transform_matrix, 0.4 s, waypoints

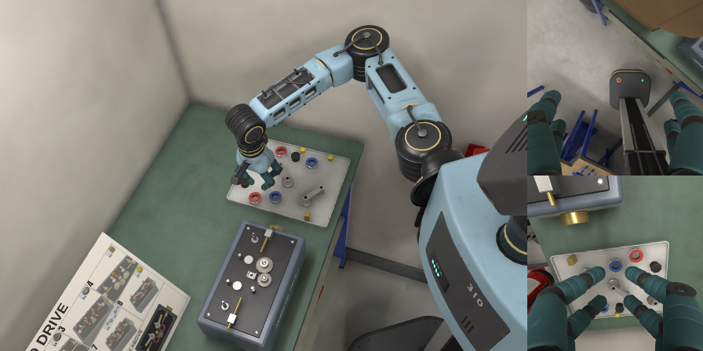R 350 -454 1026, -6 -6 -100, 72 -69 -1, 20, tips 19 -18 131, 19 18 131, -19 17 131, -19 -18 131. L 378 162 1217, 0 0 -100, 0 -100 0, 112, tips 19 66 131, 19 -66 131, -19 -66 131, -19 66 131. Base. Camera 419 207 1978, -7 -57 -82, -96 25 -10
right matrix: 0.689 0.722 -0.063 0.350 0.720 -0.691 -0.057 -0.454 -0.084 -0.006 -0.996 1.026; gripper: 0.020; thumb: 0.019 -0.018 0.131; index: 0.019 0.018 0.131; middle: -0.019 0.017 0.131; ring: -0.019 -0.018 0.131
left matrix: 1.000 0.001 -0.001 0.378 0.001 -1.000 -0.001 0.162 -0.001 0.001 -1.000 1.217; gripper: 0.112; thumb: 0.019 0.066 0.131; index: 0.019 -0.066 0.131; middle: -0.019 -0.066 0.131; ring: -0.019 0.066 0.131
base: 0.000 0.000 0.000

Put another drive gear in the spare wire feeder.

right matrix: 0.506 0.858 -0.084 0.322 0.846 -0.513 -0.144 -0.611 -0.167 0.002 -0.986 0.986; thumb: 0.019 -0.017 0.131; index: 0.019 0.019 0.131; ring: -0.019 -0.017 0.131
left matrix: 1.000 0.001 0.001 0.378 0.001 -1.000 -0.002 0.162 0.001 0.002 -1.000 1.217
